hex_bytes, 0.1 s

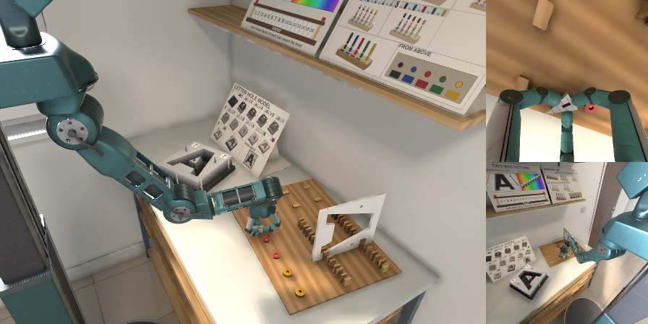R 64 856 870, 1 100 0, 31 0 -95, 19, tips 0 -19 136, 14 8 135, -16 9 136. Base. Camera 1713, 0 55 83, 100 -1 0

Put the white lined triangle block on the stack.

8028007A1800800800F7C800800800800800800800800800800800800
